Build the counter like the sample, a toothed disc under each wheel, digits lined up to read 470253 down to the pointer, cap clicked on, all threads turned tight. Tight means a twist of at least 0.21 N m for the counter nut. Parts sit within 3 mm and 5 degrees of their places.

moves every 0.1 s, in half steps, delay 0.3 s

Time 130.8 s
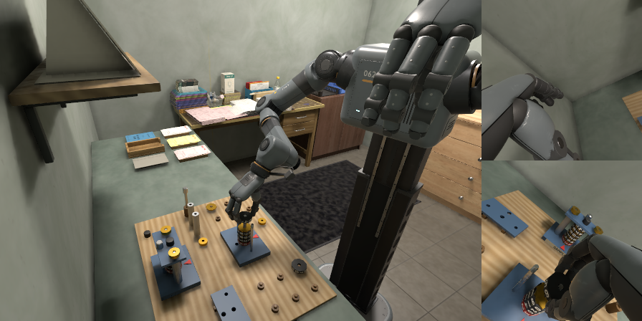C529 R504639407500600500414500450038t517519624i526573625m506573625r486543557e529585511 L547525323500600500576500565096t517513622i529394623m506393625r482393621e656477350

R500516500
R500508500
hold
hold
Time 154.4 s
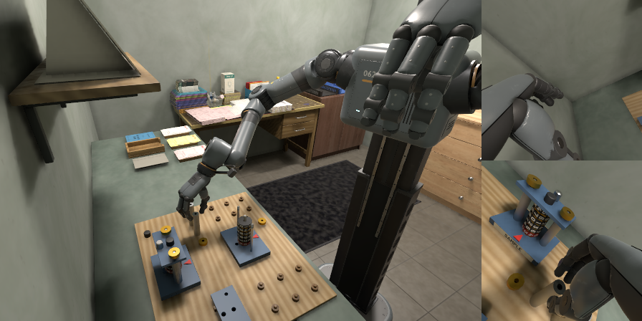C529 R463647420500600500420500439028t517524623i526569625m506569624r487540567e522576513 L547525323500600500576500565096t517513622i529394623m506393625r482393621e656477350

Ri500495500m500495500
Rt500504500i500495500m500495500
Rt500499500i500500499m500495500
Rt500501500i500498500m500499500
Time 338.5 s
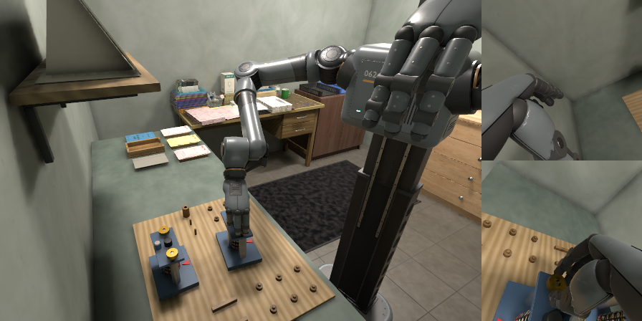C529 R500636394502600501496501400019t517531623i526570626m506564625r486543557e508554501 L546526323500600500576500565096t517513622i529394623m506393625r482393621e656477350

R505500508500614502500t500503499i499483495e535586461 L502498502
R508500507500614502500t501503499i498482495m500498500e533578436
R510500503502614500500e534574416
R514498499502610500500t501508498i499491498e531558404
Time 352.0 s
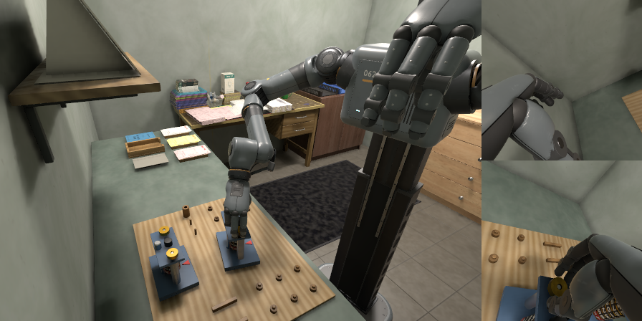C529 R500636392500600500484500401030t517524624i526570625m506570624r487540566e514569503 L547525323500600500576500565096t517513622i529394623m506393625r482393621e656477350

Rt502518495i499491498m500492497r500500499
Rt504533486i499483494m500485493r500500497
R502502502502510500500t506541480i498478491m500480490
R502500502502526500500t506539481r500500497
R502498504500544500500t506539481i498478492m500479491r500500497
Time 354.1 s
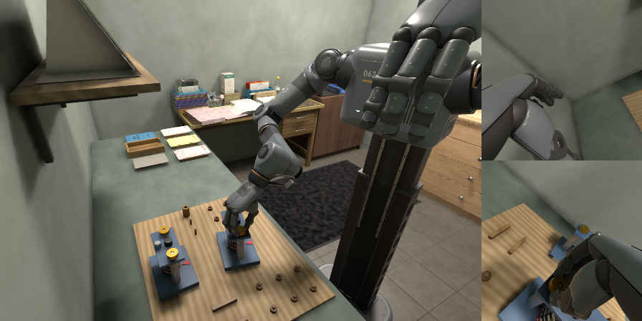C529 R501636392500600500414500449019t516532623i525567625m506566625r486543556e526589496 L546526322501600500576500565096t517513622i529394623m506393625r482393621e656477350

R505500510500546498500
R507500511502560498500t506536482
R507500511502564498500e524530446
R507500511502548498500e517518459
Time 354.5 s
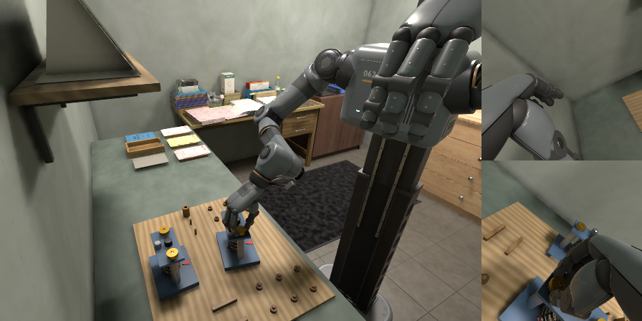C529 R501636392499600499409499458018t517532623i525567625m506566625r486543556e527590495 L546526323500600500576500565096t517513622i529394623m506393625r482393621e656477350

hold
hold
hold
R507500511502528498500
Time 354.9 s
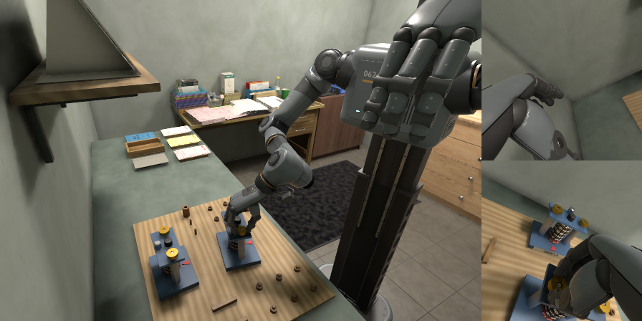C529 R502636392500600500400500495018t519531623i525567625m506565624r486543556e532596485 L546526322500600500576500565096t517513622i529394623m506393625r482393621e656477350

R507500509502556498500
R508500507502566500500t501537482i498474490m500480490
R508500507502562500500
R507500509500538498500
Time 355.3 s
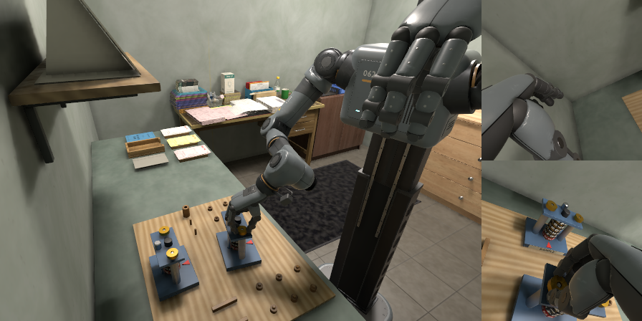C529 R502636392500600499400500509018t520531623i525567625m506564624r486543556e533597482 L546526323500600500576500565096t517513622i529394623m506393625r482393621e656477350

R507500509500514498500
hold
hold
hold
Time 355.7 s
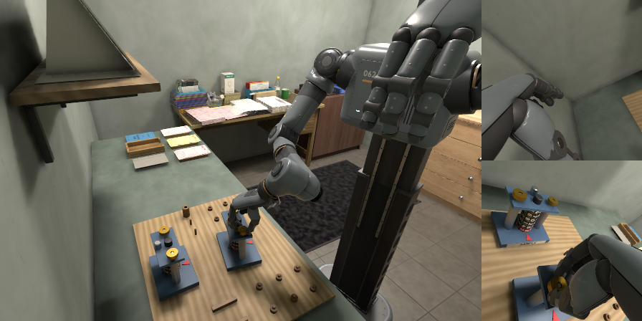C529 R503636391499600499409500542018t519531623i525567625m506565624r486543556e539600471 L546526322501600500576500565096t517513622i529394623m506393625r482393621e656477350

R503484510t500532486i498478492m500483492e492496503
R501470510t499514495i499491497m500493497e488494501
R487464507t501500500i500501500m500500499
R478468502t502499500i500502500m500500499
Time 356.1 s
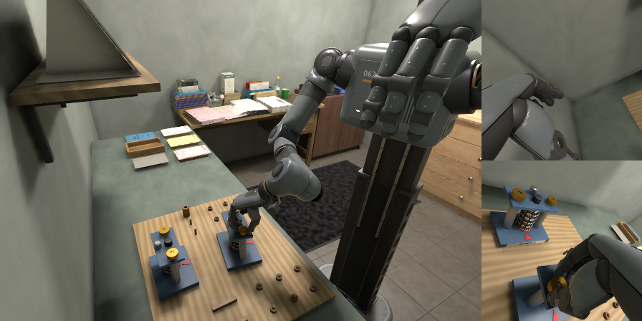C529 R503636392500600500409500542018t519531623i525567625m506564624r486543556e540600470 L546526323500600500576500565096t517513622i529394623m506393625r482393621e656477350

R486490501t501488502i501509501m500509502r500499503
R494500498t499489501m500507501r500499505
Rt498493501i500502500r500499505
Rm500502500r500499505
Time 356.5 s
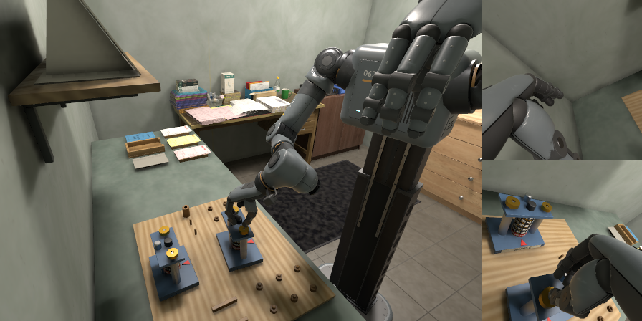C529 R500631393500600500410500543017t520532623i525567625m506564624r486543556e537599470 L547525324500600500576500565096t517513622i529394623m506393625r482393621e656477350

Rt498499500r500499505
Rr500499504
R502498502r500499503
Rr500499502
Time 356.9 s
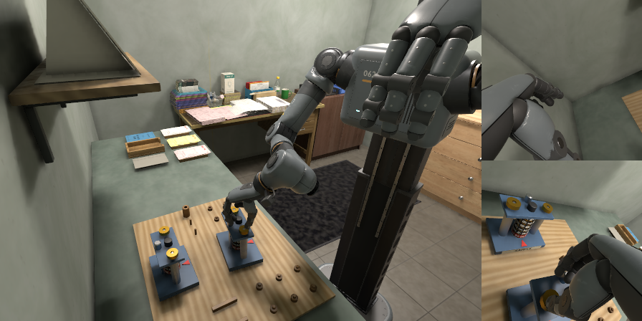C529 R500631392500600500410500543030t518523624i526570625m506570624r487542562e537598470 L546526323500600500576500565096t517513622i529394623m506393625r482393621e656477350

hold
hold
hold
R500500502500494500500
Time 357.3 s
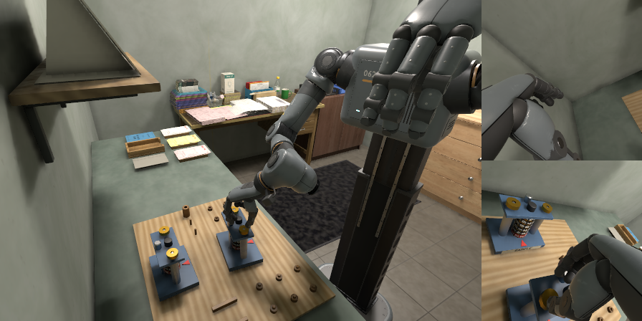C529 R500631392500600500410500543030t517523623i526570625m506570624r487540566e537598470 L547525323500600500576500565096t517513622i529394623m506393625r482393621e656477350

R498506502500460500500
R496512502500422500500
R494510504500404500500e458472597
R494506504500400500500e456460599
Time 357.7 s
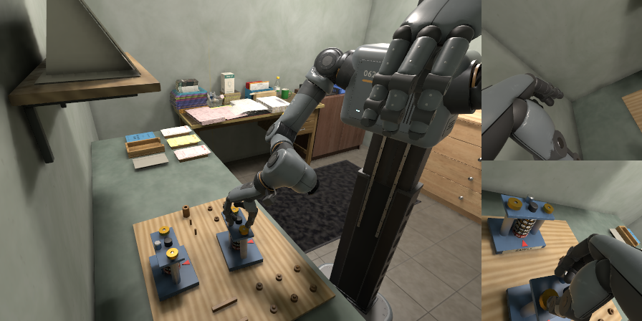C529 R500631392500600500407500537030t517523623i526570625m506570624r487540566e537598470 L547525323500600500576500565096t517513622i529394623m506393625r482393621e656477350

R494502502500400502500
R496500498498402500500
R496498496498402500500e459434563
R496500496500400500500
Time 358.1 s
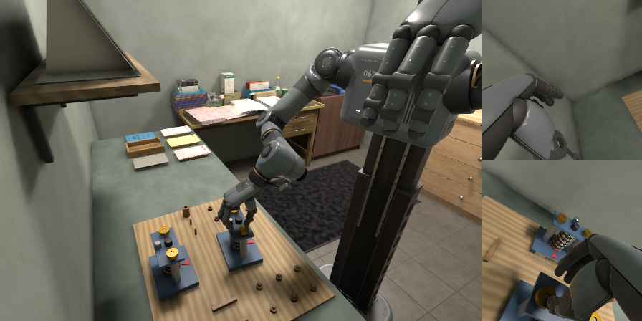C529 R499633393500600501405500469030t517523623i526570625m506570624r487540566e529593489 L546525323500600500576500565096t517513622i529394623m506393625r482393621e656477350

R496504494500400500500
R496506494498408500500
R496508496496444500500
R496508498498480498500
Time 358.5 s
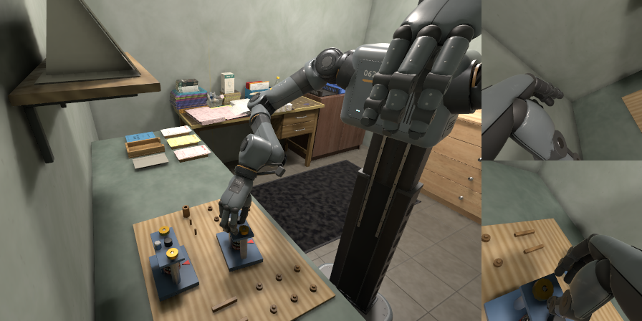C529 R498634392500600502451501413030t517523623i526570625m506570624r487540566e521580502 L547525323500600500576500565096t517513622i529394623m506393625r482393621e656477350

R500506500
hold
hold
hold
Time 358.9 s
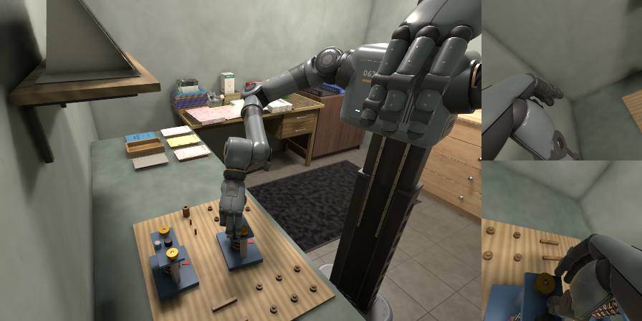C529 R497636392500600501484501401030t517523623i526570625m506570624r487540566e515571502 L546526323500600500576500565096t517513622i529394623m506393625r482393621e656477350

hold
hold
hold
R498500500
hold
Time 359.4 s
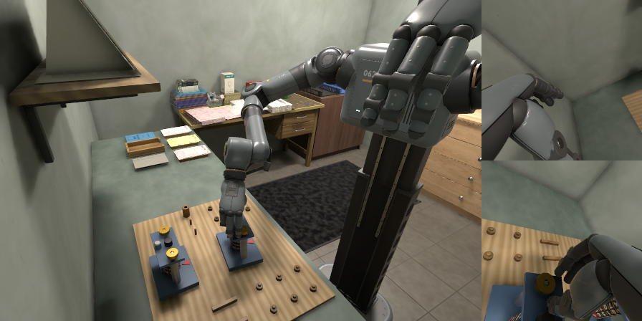C529 R497636392500600500483500401030t517523623i526570625m506570624r487540566e515571502 L546525323500600500576500565096t517513622i529394623m506393625r482393621e656477350

hold
hold
R500494498
R502486500
R506482500
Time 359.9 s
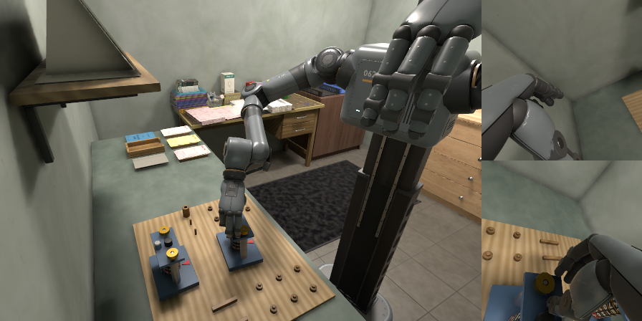C529 R497636392500600500483500401030t517523623i526570625m506570624r487540566e515571502 L546525323500600500576500565096t517513622i529394623m506393625r482393621e656477350

R512484503
R518490503
R524496504
R520508504
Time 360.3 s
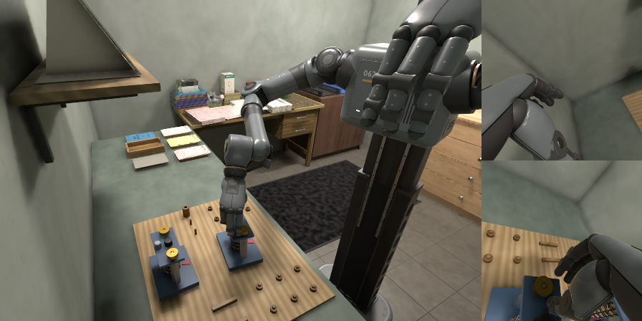C529 R498633391500600500483500401030t517523623i526570625m506570624r487540566e514570502 L546525323500600500576500565096t517513622i529394623m506393625r482393621e656477350

R514516503
R506518500
R502514500
R502508500
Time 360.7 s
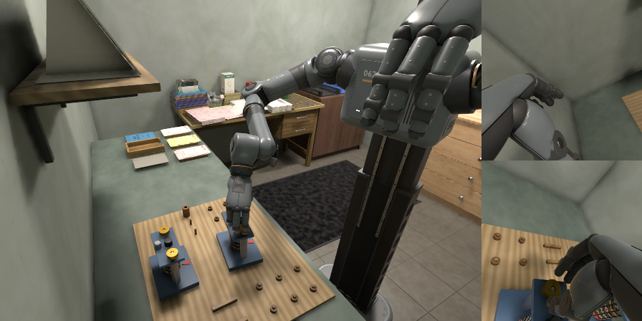C529 R502634392500600500483501401030t517523623i526570625m506570624r487540566e515570504 L547525323500600500576500565096t517513622i529394623m506393625r482393621e656477350

hold
hold
Rt500502500i500497500m500498500
R502502500t500504500i500495500m500496500
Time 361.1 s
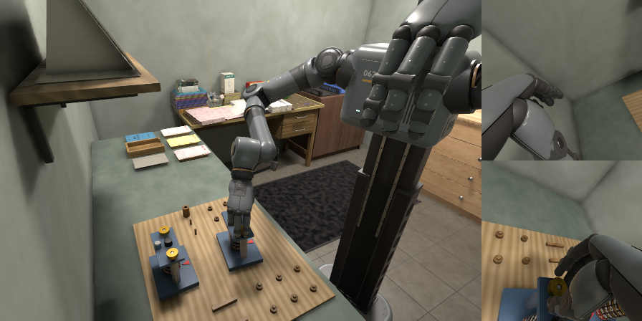C529 R503636392500600500483500401030t517523623i526570625m506570624r487540566e516572504 L546525323500600500576500565096t517513622i529394623m506393625r482393621e656477350

Rt500504500i499495500m500496500
Rt500504500i499495500m500495500
R500500502498500502500t500499500i500499500m500500501
R500500502498502502500t501515496i499492498m500493498r500500499
R500500502500514500500t503531488i499485494m500486493r500500497
R500500502500532498500t505541481i498478491m500480490
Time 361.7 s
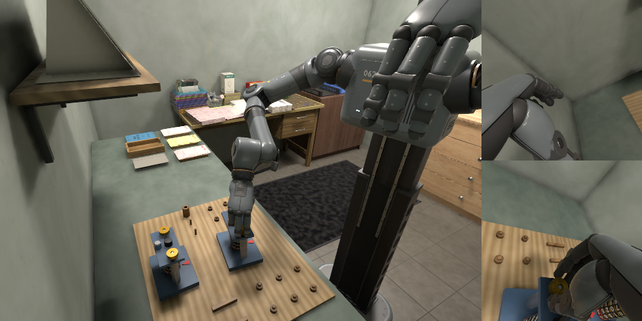C529 R503636392500600500483500401024t517526624i525566625m506567625r487540566e516572504 L546525323500600500576500565096t517513622i529394623m506393625r482393621e656477350

R500498504500548500500t505538482r500500497
R500498506500554500500t506539482i498479492m500479490r500500497
R500498506500538500500t506538482r500500497
Rr500500497
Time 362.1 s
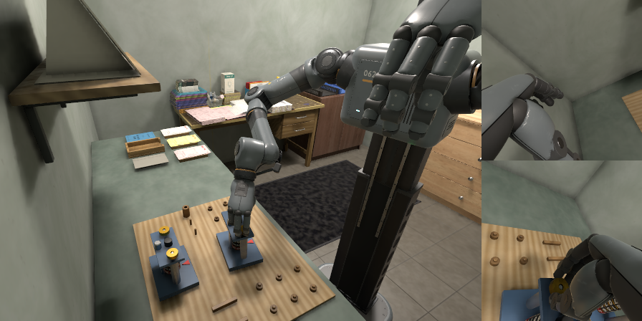C529 R503637392500600500472500404019t516529623i525564624m506566624r487540564e518575505 L547526323500600500576500565096t517513622i529394623m506393625r482393621e656477350

Rr500500497 L500498506
hold
R498498506500504500500
R499498508502528500500r500501498e508514495 L500498504
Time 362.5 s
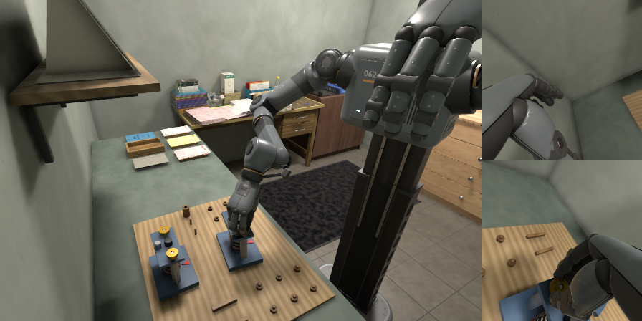C529 R503637392500600500448500415019t516530623i525565624m506566624r487540561e523582504 L547526323500600500576500565096t517513622i529394623m506393625r482393621e656477350

R501498508502552500500
R501498510500562500500
R503498510500560500500i498477491m500478489r500501499
R503498510502538500500
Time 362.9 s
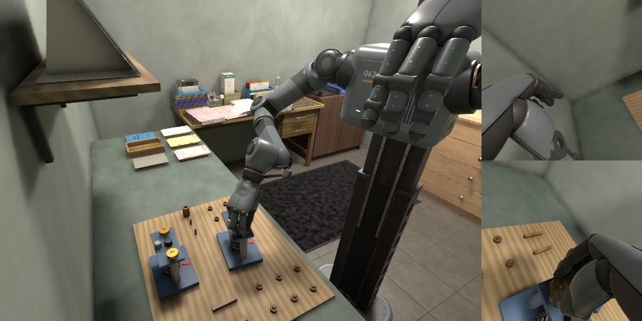C529 R503636392500600500441500420019t516530623i525565625m506567625r487540558e524584503 L546526323500600500576500565096t517513622i529394623m506393625r482393621e656477350

R501498508502514500500 L504498504
hold
hold
R502498506500514500500
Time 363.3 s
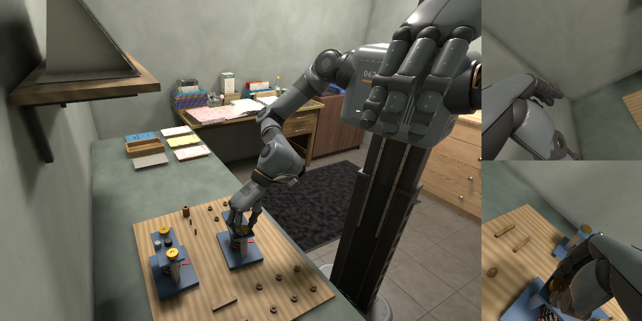C529 R504636392500600499415499448019t516530623i525565625m506567625r487542557e530592497 L546526323500600500576500565096t517513622i529394623m506393625r482393621e656477350

R502498506500530500500
R504498506502536500500
R504498506502532498500e510512473
R504498506502520498500
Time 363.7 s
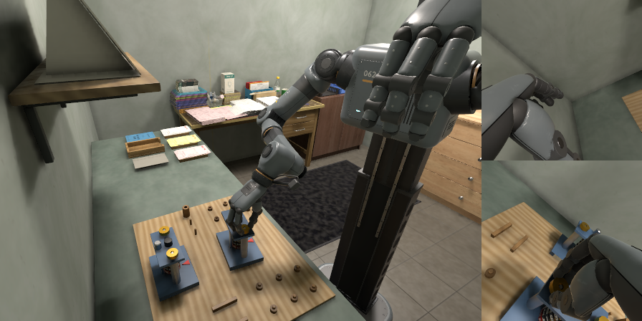C529 R504637393500600499412499453019t516530623i525565625m506566625r487542557e531593496 L546526323500600500576500565096t517513622i529394623m506393625r482393621e656477350

hold
Rt508537482r500501500
R502498506500500500500
hold
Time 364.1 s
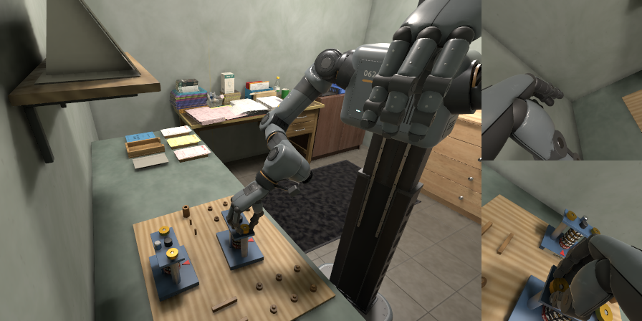C529 R504636393500600500404500473019t515530623i525564625m506567625r487542557e533596491 L546526323500600500576500565096t517513622i529394623m506393625r482393621e656477350

R502498504500502500500
R504498504502514500500
R504498502502528500500
R504498502500534498500
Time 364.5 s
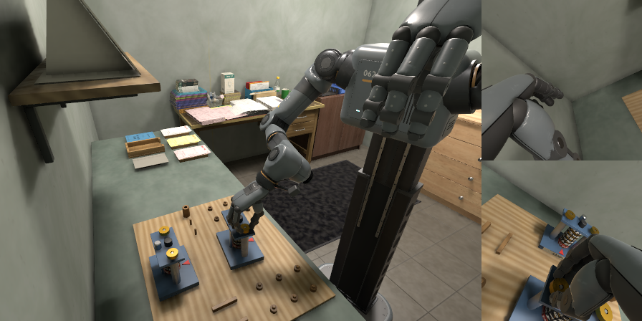C529 R504636393500600499404500473019t516530623i525564625m506566624r486543557e533596491 L546526323500600500576500565096t517513622i529394623m506393625r482393621e656477350

R506498502500532498500
R506498502500520500500
hold
hold
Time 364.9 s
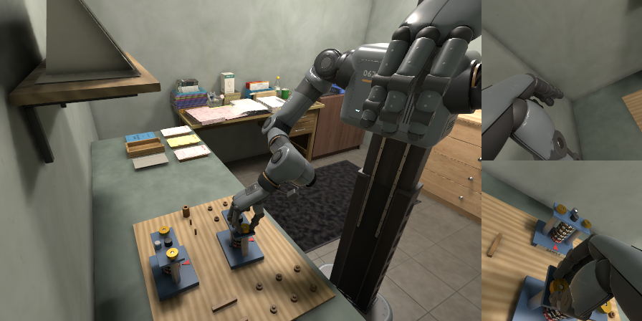C529 R504636393500600499401500490018t516530623i525564624m506566624r486543557e536598487 L546526323500600500576500565096t517513622i529394623m506393625r482393621e656477350

R506498502502516498500
R506498502502530498500e508506469
R506500500500534500500
R508500501500532500500
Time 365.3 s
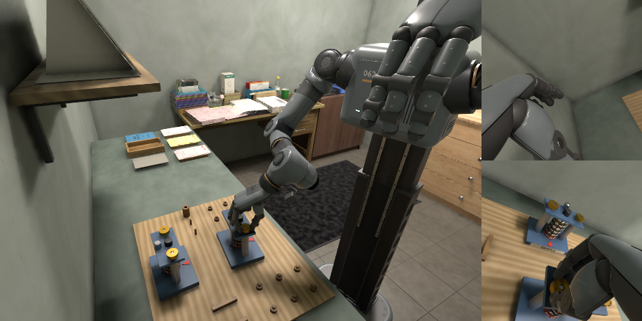C529 R504636393499600499400499499018t516530623i525563624m506567624r486543557e537599484 L546526323500600500576500565096t517513622i529394623m506393625r482393621e656477350

R508498503500522498500t509537482i498480492m500477489
hold
hold
R502498502500500500500
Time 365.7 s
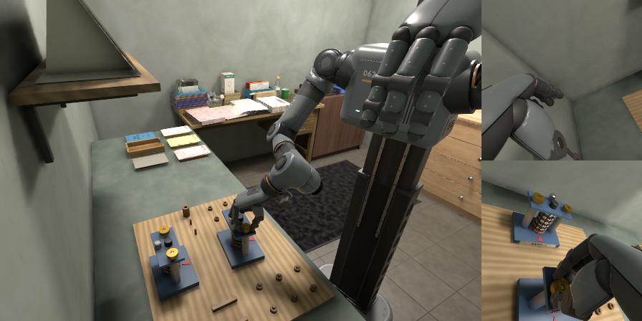C529 R505636393499600499402499521018t514530623i525563624m506567625r486543557e540601478 L546526323500600500576500565096t517513622i529394623m506393625r482393621e656477350

hold
hold
hold
R500500500500500500500
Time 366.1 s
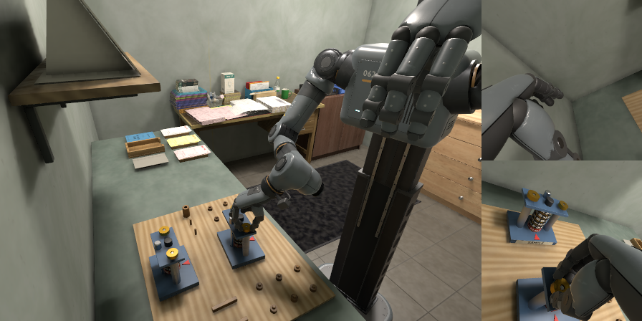C529 R505636393499600499403499525018t515530623i525562624m506567625r486543557e540601477 L546526323500600500576500565096t517513622i529394623m506393625r482393621e656477350

Rt510538482m500476488
hold
hold
Rt509537483i499482493m500478489
R504498500t504519494i499491497m500489496
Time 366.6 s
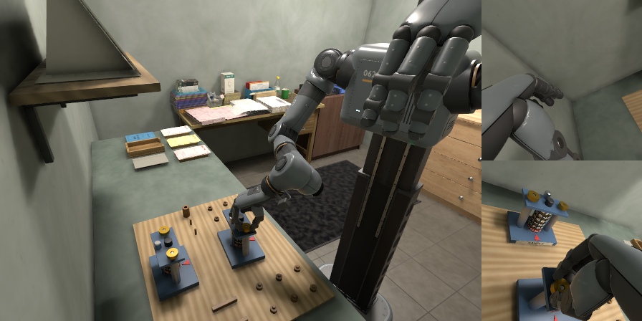C529 R505636393499600499403499524018t515530623i525562624m506567624r486543557e540601477 L546526323500600500576500565096t517513622i529394623m506393625r482393621e656477350

R506498500500502498500t499500500i500501500m500500501
Rt499499500m500501500
Rt499498500i500501500m500501500
Ri500501499m500501499
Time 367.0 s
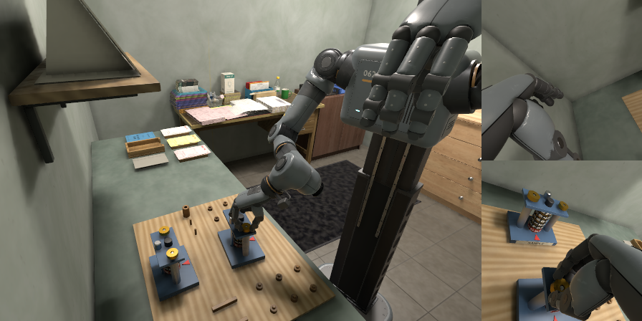C529 R505636393499600499403499524019t517530623i525563624m506567624r486543557e540601477 L546526323500600500576500565096t517513622i529394623m506393625r482393621e656477350

Rt500497500i500502500m500502500
Rt500491500i501509500m500508499r500499504
Rt501486500i502517500m500515499r500498506
Rt501483500i502520499m500518499r500497507
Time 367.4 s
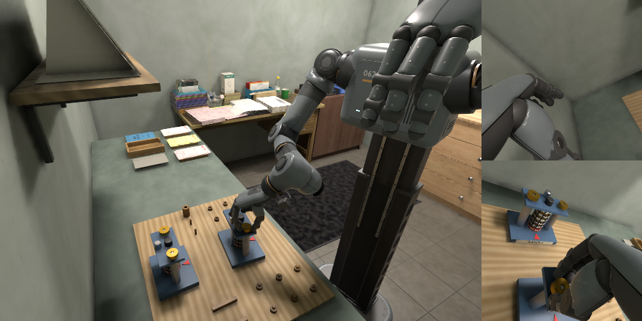C529 R505636393500600500403500525024t516528623i525566624m506570625r486543557e540601476 L546526323500600500576500565096t517513622i529394623m506393625r482393621e656477350

Rt501486500i501514500m500512500r500499506
Rt500491500i501506500
Rm500502501r500500503
hold
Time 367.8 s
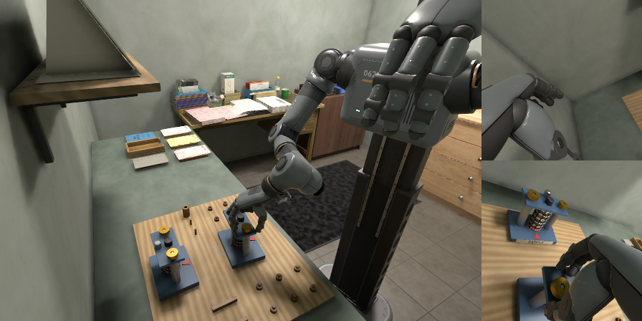C529 R505636393500600500403500525056t517513623i527584624m506586624r487540563e540601476 L547525323500600500576500565096t517513622i529394623m506393625r482393621e656477350

hold
Rm500501500
R500498502
R500488502
R500472502m500501500
R499454512500498500500
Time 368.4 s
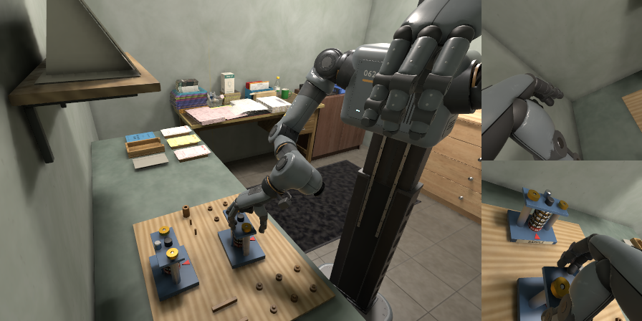C529 R505636393500600500403500525065t517506623i527587624m506589625r487540567e540601476 L547526323500600500576500565096t517513622i529394623m506393625r482393621e656477350

R496440528500494500500m500498500
R490444555500488500500
R486460583502480500500e487488589
R482472599502478500500m500499500e491482612 L500498504
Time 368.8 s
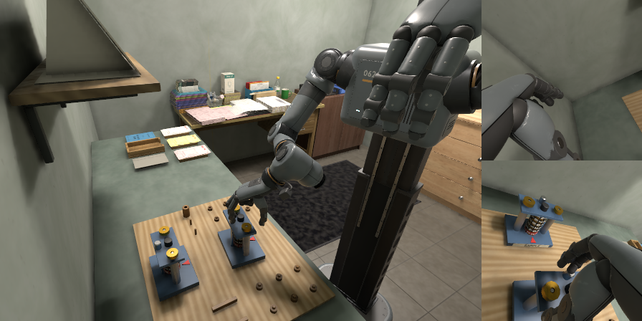C529 R505629395500600499403500524066t517506623i527587624m506590625r487540567e540601477 L546526323500600500576500565096t517513622i529394623m506393625r482393621e656477350

R482474605500478500500e501476620
R482476603500478500500
R482476601500476500500
R485478585502480500500
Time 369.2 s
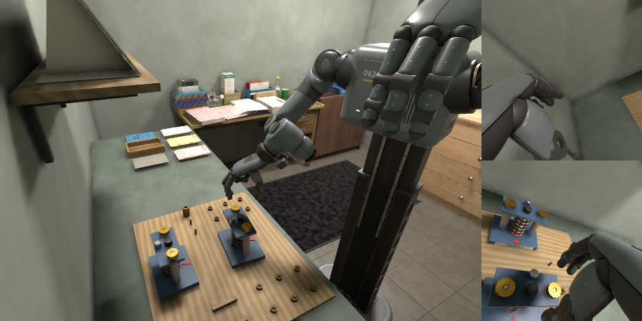C529 R502620413500600500400500510065t517506623i527587624m506588625r487540567e537598494 L546525323500600500576500565096t517513622i529394623m506393625r482393621e656477350

R491484566502486502500
R493490540500492502500
R497496516500496500500
hold
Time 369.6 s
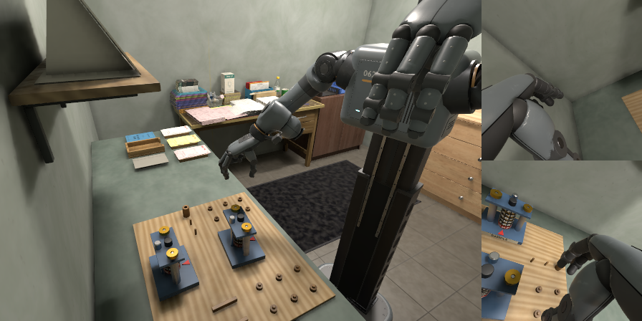C529 R499615433500600500400500494065t517506623i527587624m506587625r487540567e542591519 L547525324500600500576500565096t517513622i529394623m506393625r482393621e656477350

hold
hold
hold
hold
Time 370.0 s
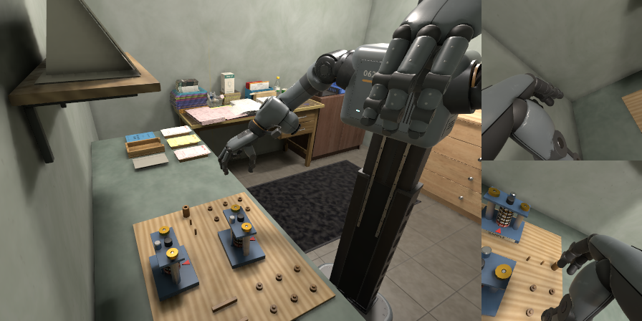C529 R498614437500600499400500491065t517506623i527587624m506587625r487540567e545588526 L546525323500600500576500565096t517513622i529394623m506393625r482393621e656477350

hold
hold
hold
hold
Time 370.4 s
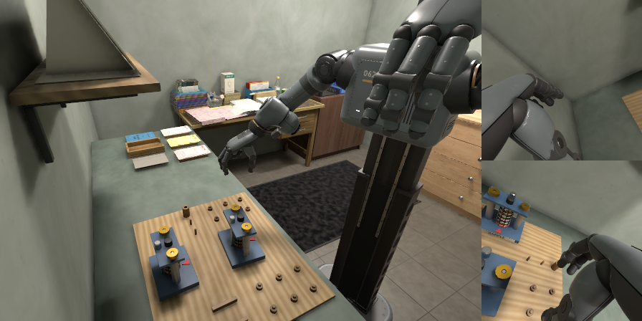C529 R498614437500600500400500491065t517506623i527587624m506587625r487540567e544588525 L547525323500600500576500565096t517513622i529394623m506393625r482393621e656477350

hold
hold
hold
hold
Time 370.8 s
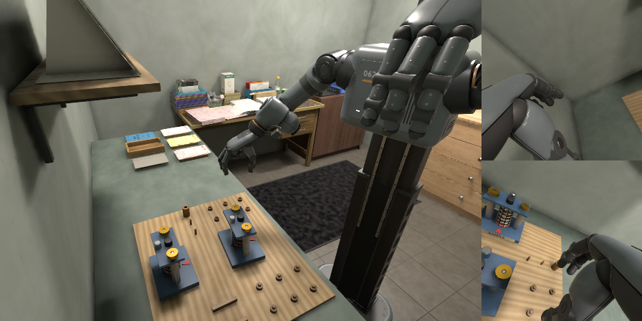C529 R498615437500600500400500491065t517506623i527587624m506587625r487540567e545588525 L547525323500600500576500565096t517513622i529394623m506393625r482393621e656477350

hold
hold
hold
hold
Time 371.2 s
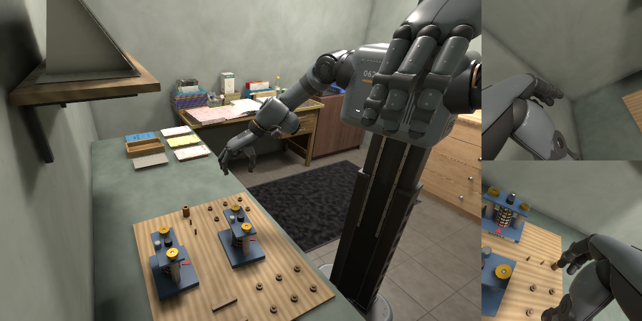C529 R498615437500600500400500491065t517506623i527587624m506587625r487540567e545588525 L547525323500600500576500565096t517513622i529394623m506393625r482393621e656477350

done
